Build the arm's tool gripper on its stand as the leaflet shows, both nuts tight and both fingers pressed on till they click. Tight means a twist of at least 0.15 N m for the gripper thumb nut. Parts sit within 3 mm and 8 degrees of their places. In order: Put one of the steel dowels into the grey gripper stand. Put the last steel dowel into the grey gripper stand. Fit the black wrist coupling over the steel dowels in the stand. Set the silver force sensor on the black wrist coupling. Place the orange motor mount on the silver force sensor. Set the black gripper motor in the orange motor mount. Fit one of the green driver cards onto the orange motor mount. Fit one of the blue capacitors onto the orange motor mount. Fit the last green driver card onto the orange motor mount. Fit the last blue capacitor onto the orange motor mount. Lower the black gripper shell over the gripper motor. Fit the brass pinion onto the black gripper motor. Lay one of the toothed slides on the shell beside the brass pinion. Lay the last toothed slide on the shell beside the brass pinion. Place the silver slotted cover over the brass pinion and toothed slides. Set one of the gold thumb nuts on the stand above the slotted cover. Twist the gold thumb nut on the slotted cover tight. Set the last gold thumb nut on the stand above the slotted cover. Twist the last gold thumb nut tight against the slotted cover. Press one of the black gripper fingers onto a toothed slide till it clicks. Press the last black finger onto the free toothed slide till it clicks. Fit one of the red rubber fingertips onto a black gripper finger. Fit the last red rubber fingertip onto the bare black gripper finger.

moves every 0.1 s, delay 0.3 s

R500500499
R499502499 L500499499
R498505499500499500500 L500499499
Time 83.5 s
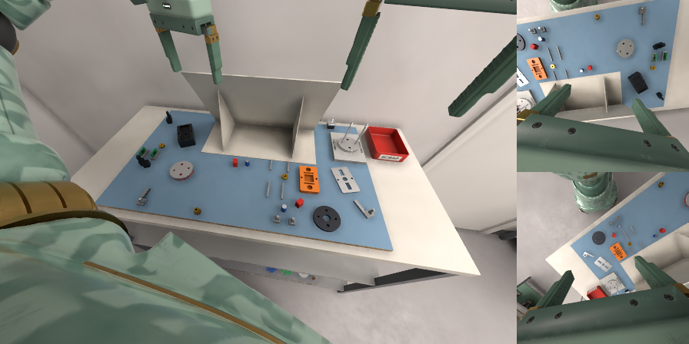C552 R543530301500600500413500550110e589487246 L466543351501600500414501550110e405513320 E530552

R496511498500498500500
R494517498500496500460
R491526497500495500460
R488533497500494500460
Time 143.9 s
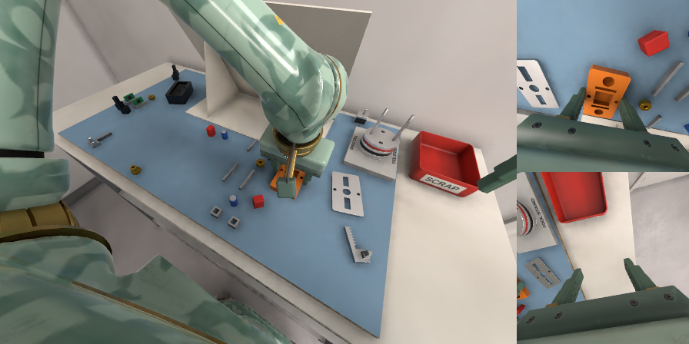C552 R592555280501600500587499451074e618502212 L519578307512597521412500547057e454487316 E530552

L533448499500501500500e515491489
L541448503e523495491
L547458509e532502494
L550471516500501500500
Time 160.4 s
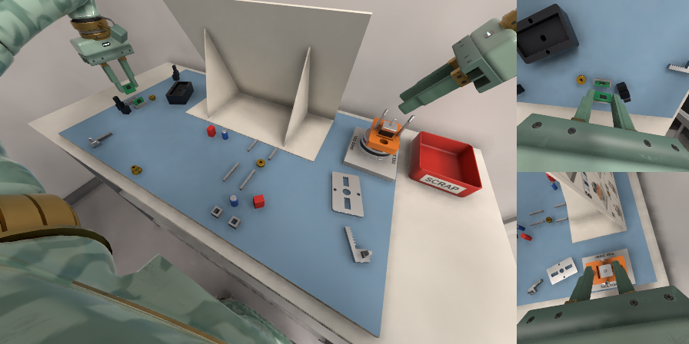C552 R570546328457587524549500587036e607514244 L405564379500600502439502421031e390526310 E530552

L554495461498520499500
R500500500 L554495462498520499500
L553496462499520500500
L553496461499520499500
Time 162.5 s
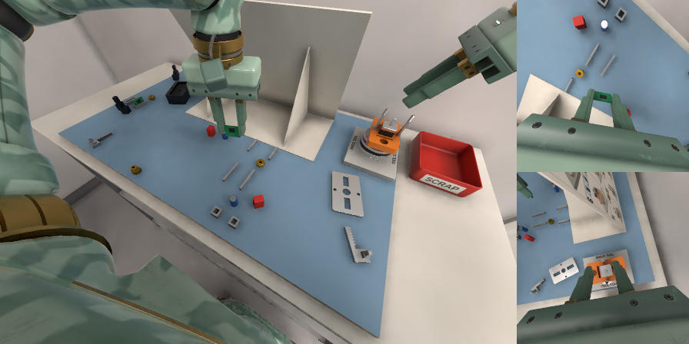C552 R570544328457587524549500587036e606512244 L487558320501600499401501517031e415508322 E530552

R499472498e490478498 L499473498e499473491
R499475499e490480499 L500476499e499476492
R500479500e491482499 L500480500e499480494
R500483500e492484499 L499483500e499482495
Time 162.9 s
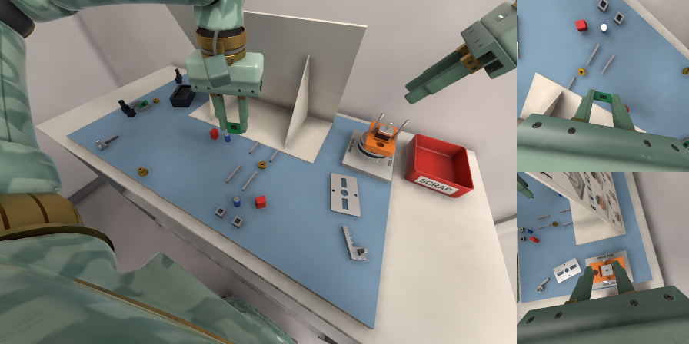C552 R571543330457587524549500587036e605512246 L489557322501600500401501517031e416507322 E530552

R499483499e492483499 L499482499e499481495
R499480499e491481499 L500480499e499479494
R500482500e491483499 L500482499e500481495
R500484500e491484500 L500484500e499482495
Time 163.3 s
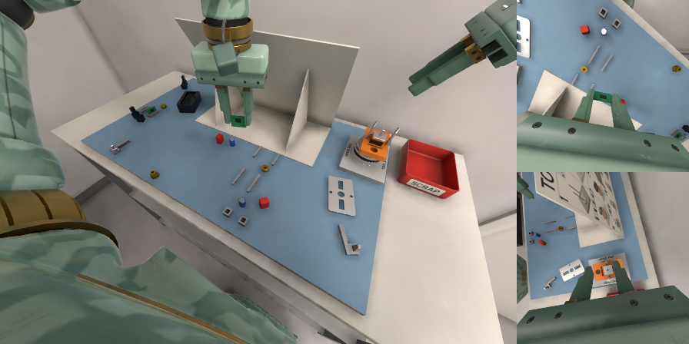C552 R573541333457587524549500587036e603511249 L490555326501600500401501517031e418505322 E530552

R500484500e492484499 L500484500e500482496
R500481500e490482500 L500481500e500479495
R500479500e488480501 L500479500e500478494
R500482500e489482501 L500482500e500481495
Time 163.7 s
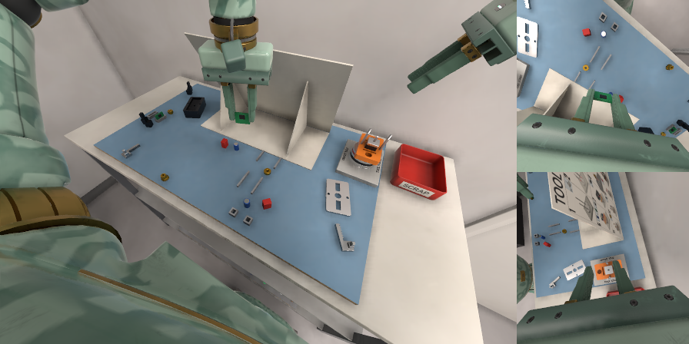C552 R575542337457587524549500587036e601512252 L492555329501600500401501517031e420504324 E530552

R500485500e490485501 L500485500e500483496
R501487501e491486501 L500487500e500482497
R501491501e491488501 L500490500e501484497
L500496500
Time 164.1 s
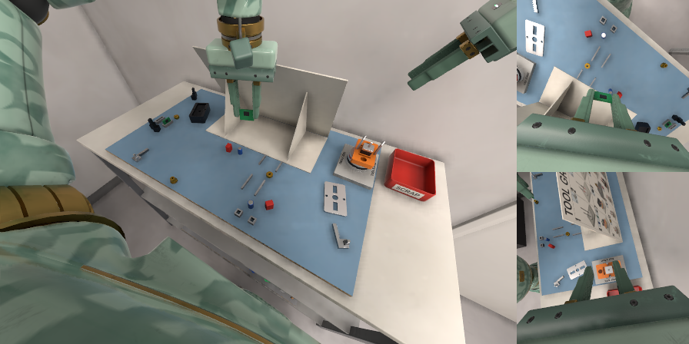C552 R577542340457587524549500587036e598512256 L495556333501600500401501517031e422504325 E530552

hold
hold
hold
hold
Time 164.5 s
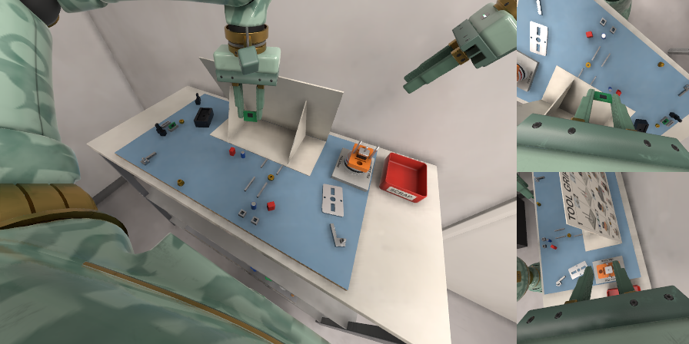C552 R579546343457587524549500587036e596514259 L496559336501600500401501517031e424505327 E530552

B500499498
B499497488
B498493472
B497489456
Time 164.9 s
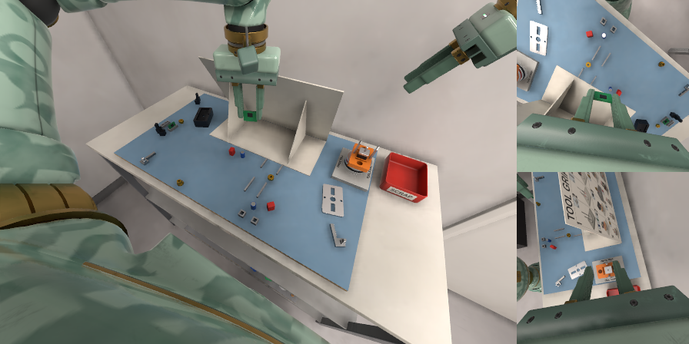C552 R578545343457587524549500587036e596514259 L496559335501600500401501517031e424505326 E530552

B497485443
B496483434
B496482432
B496483436
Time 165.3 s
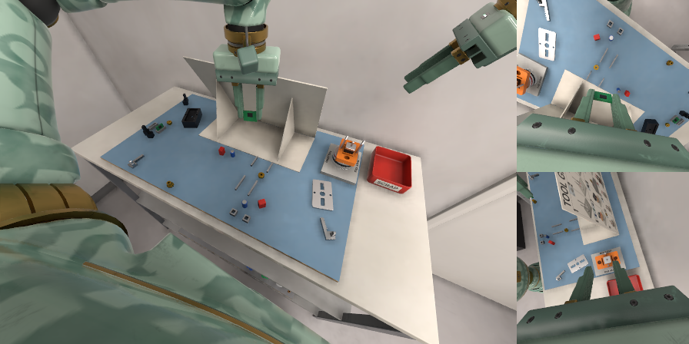C552 R579545343457587524549500587036e597514259 L496559335501600500401501517031e424505326 E530552

B496485445
B497489458
B498493474
R498500501499500500500
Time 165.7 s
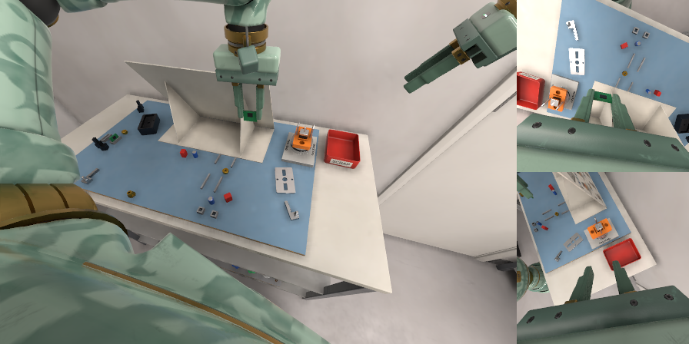C552 R578545343457587524549500587036e596514259 L496559335501600500401501517031e423505326 E530552

hold
R498499500
hold
hold
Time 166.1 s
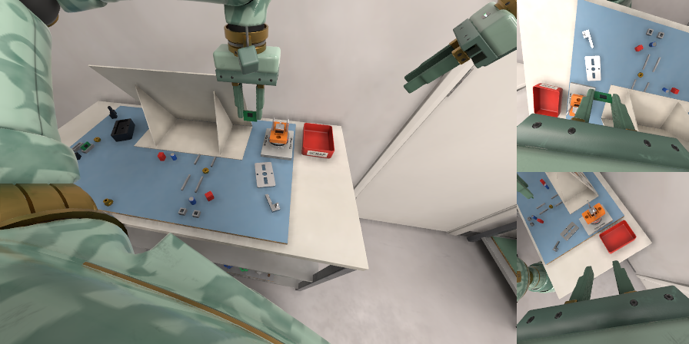C552 R579545343456587524549500587036e595514259 L496558335500600500401500517031e423505327 E530552

hold
hold
hold
Le500492496
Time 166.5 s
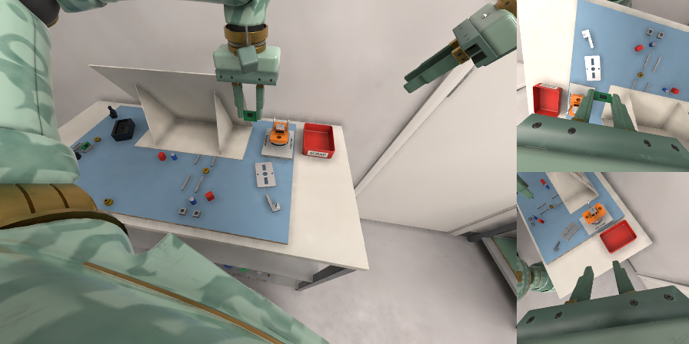C552 R579545343457587524549501587036e595514259 L496558335501600500401501517031e424505326 E530552

Le502482491
Le504475487
Le504475486
Le505475485
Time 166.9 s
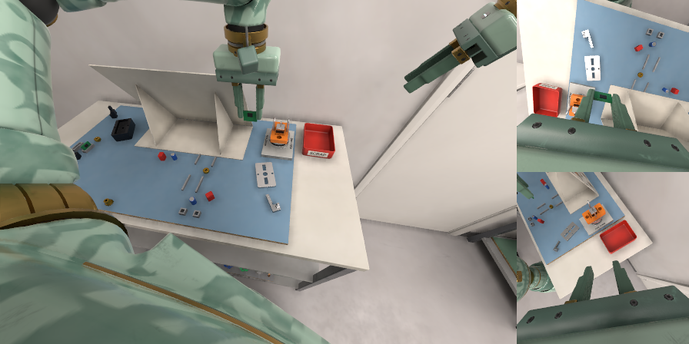C552 R579545343457587524549501587036e596514259 L496559335501600500401501517031e424504326 E530552

Le506478486
hold
hold
hold
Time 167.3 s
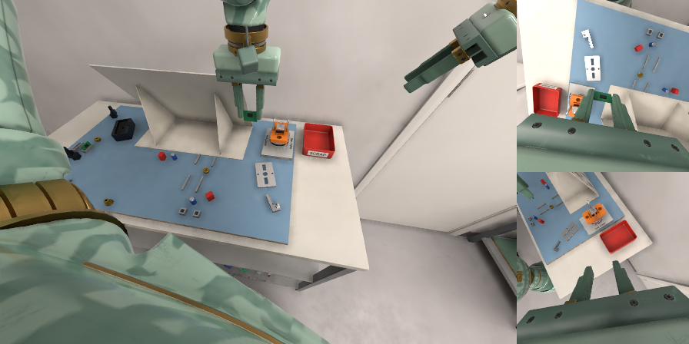C552 R579545343457587524549501587036e595514259 L496559335501600500401501517031e426493320 E530552

L503502505
L507506512e507512511
L514512523e512525521
L520518533e519532526
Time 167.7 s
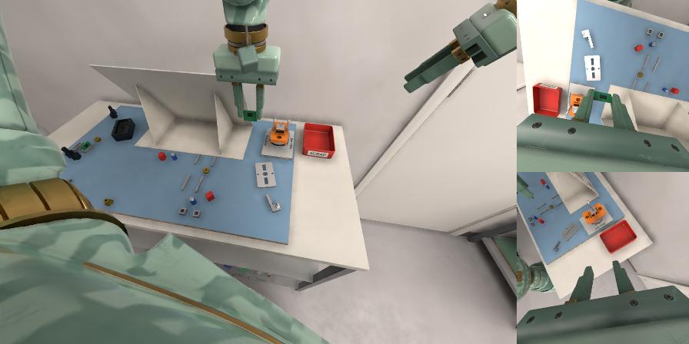C552 R578545343457587524549501587036e596514259 L496558335501600500401501517031e427490318 E530552

L525522542e529530524
L528524547
L529525548501501499500
L529525548e543532515
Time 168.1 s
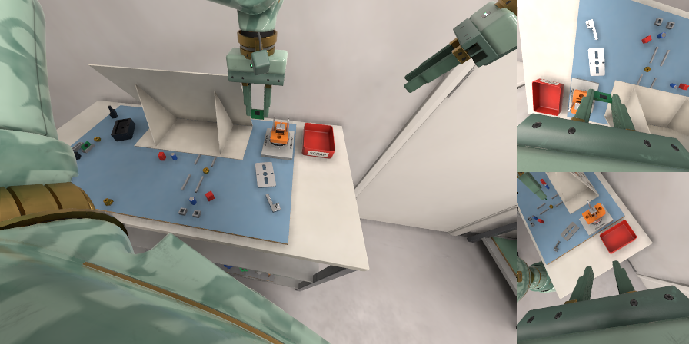C552 R579545343457587524549501587036e596514259 L502563344500600499401500517031e432499326 E530552

Re499500500 L526523544e541533511
L522521537
L516518526
L510518515501500500500
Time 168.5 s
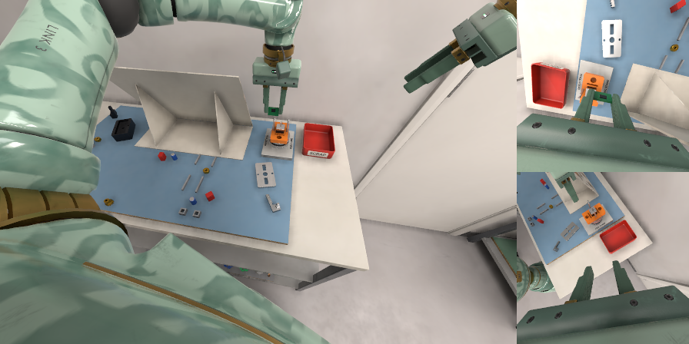C552 R579545343457587524549501587036e595514259 L514574364501600498402501517031e449511333 E530552

L504524507
L501528502
L500524500
L500515499
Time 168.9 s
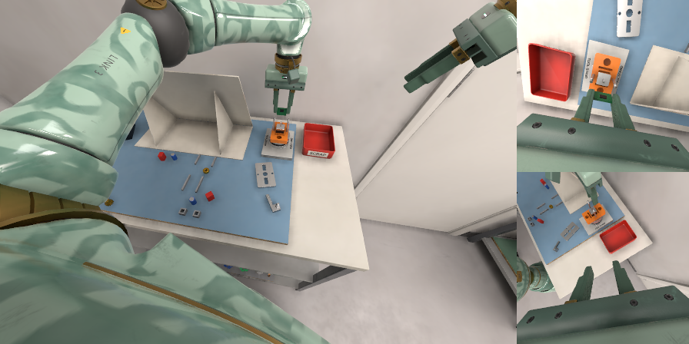C552 R579545343457587524549501587036e595514259 L521582376501600498401501517031e462521334 E530552

L500507499
hold
hold
hold
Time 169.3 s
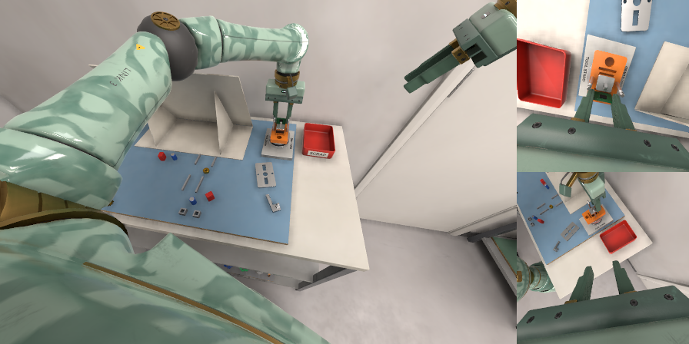C552 R579545343457587524549501587036e595514259 L521592377501600499401501517031e462526335 E530552

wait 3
L500498499
hold
L500499499
hold
hold
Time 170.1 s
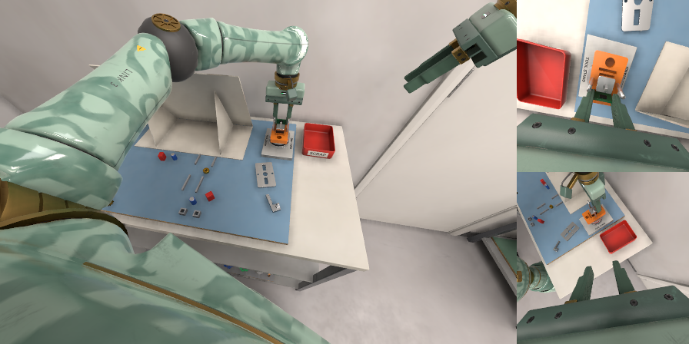C552 R579545343457587524549501587036e595514259 L521592376501600499401501517031e462526335 E530552

L500501499
L500503499
L500504499
L500503500
L499502500
L499502500
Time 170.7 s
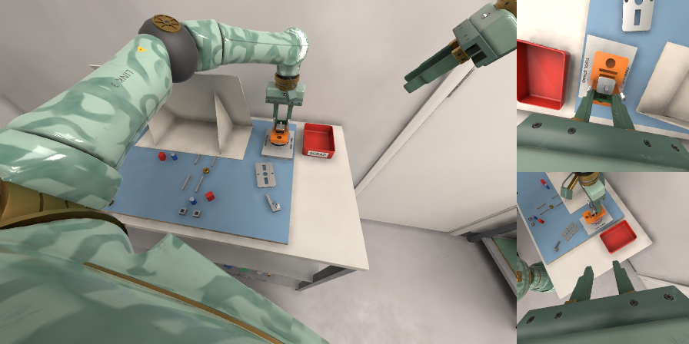C552 R579545343457587524549501587036e595514259 L521594376501600499401501517031e462527335 E530552

L500502499
L500502499
L500502499
L499503500
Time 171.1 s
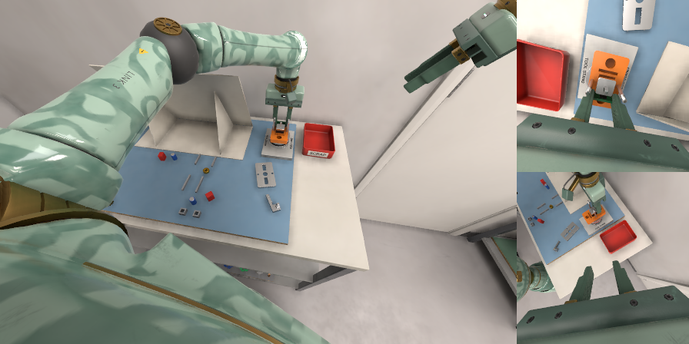C552 R579545343457587524549501587036e595514259 L521595376501600499401501517031e462528335 E530552

L500503500
L500502499
hold
hold
